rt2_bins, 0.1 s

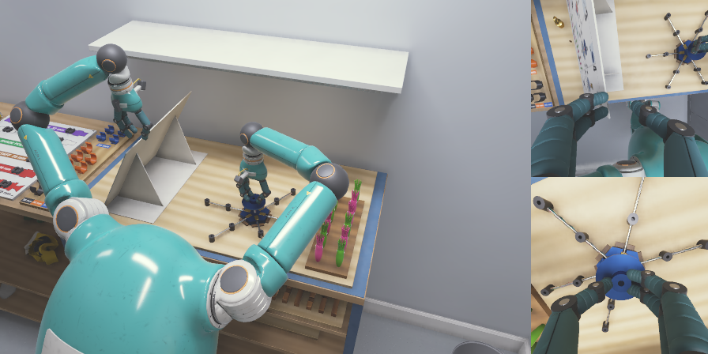R 504 -25 94, 1 0 -100, 9 100 1, 17, tips 0 -17 145, 12 17 146, -12 17 146. L 357 270 326, 14 0 -99, 0 -100 0, 30, tips 0 24 145, 12 -23 146, -12 -23 146. Base. Camera -406 -554 975, 70 38 -60, 47 -88 0

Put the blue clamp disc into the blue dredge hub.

0 128 128 127 128 128 128 250 128 128 128 128 128 128 128 128 128 128 128 128 128 128 128 194 128 128 128 128 128 128 128 128 128 128 128 128
